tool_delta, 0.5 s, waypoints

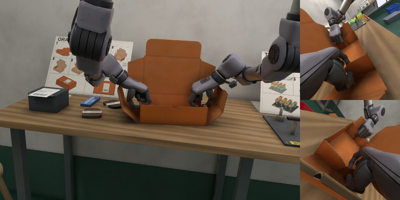R 223 334 1020, -1 98 22, -100 -1 -1, 7, tips 15 29 108, 22 56 109, 5 45 62, -12 42 57, -28 40 52. L -15 338 970, 17 99 0, -96 17 -21, 0, tips 15 -37 108, 21 -50 109, 5 -45 63, -12 -43 54, -28 -40 51. Base. Camera 371, 2 29 96, 100 -6 0

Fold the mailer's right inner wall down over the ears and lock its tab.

R501500492500500500515t500492501i501515501m500499514r500498508l500498507 L504504509500503499501t503487493i499513491m500500500r500500501l500500500 B500500500
